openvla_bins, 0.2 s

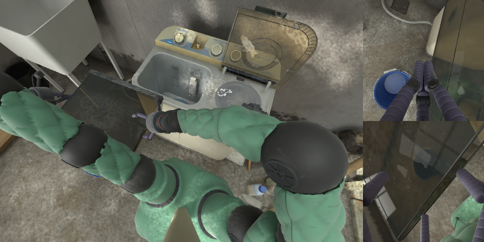R -166 10 713, -65 5 76, 66 -46 60, 102. L -545 -119 784, 33 -17 93, 80 -47 -37, 2. Camera 1459, 0 -42 -91

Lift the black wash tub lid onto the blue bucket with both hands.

111 152 144 126 128 123 255 109 159 140 120 119 124 1
